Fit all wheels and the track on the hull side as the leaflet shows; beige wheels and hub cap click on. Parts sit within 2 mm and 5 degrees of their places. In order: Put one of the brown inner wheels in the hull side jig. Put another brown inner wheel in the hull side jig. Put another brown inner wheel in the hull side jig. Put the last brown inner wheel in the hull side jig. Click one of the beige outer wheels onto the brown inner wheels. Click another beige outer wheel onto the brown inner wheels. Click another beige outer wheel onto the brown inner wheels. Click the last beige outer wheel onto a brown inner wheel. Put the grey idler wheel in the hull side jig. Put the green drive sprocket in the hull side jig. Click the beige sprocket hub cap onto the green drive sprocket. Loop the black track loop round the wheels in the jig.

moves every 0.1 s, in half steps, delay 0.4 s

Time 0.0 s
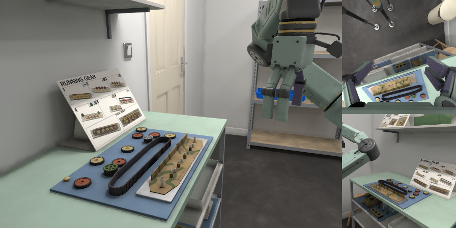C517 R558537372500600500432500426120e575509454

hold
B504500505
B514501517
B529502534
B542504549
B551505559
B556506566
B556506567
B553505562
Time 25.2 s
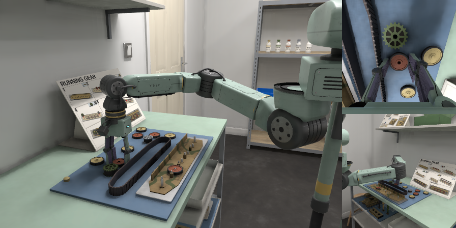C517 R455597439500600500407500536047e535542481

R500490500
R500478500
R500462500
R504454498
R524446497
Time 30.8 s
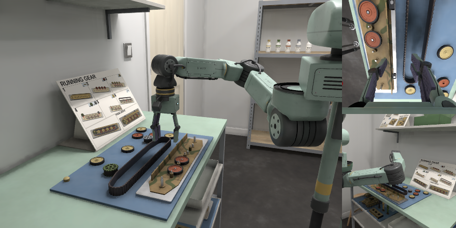C517 R491583459500600499407501537059e574535493

R436500589
R438504587
R438510583
R442520577
R457532556
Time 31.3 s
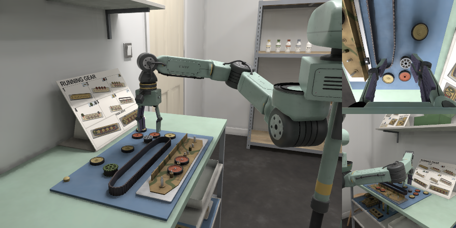C517 R475583482500600499407501537059e563537492

R477538531
R491526512
R496510504
hold
hold
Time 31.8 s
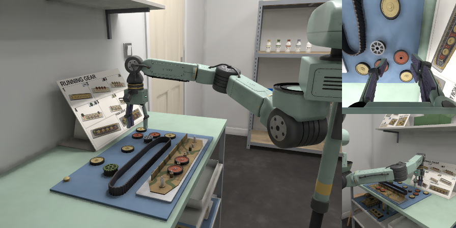C517 R463589498500600499407501537059e552541489

R500500498
hold
hold
hold
R502510498
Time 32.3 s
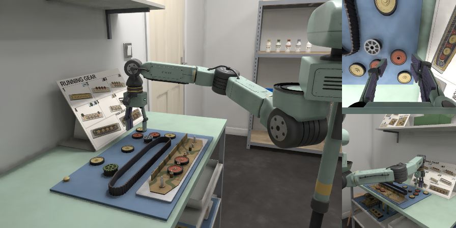C517 R463590499500600500407500536059e552541489

R502522498
R500528498
R500526500
R500520500
R500514500500500500479
R500508500
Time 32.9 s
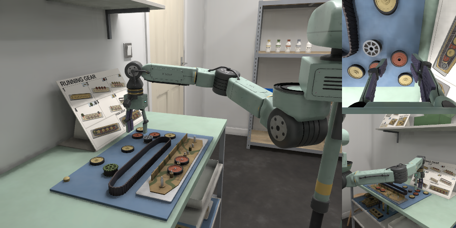C517 R463594498500600500407500537059e552543490

R500506500
hold
hold
hold
hold
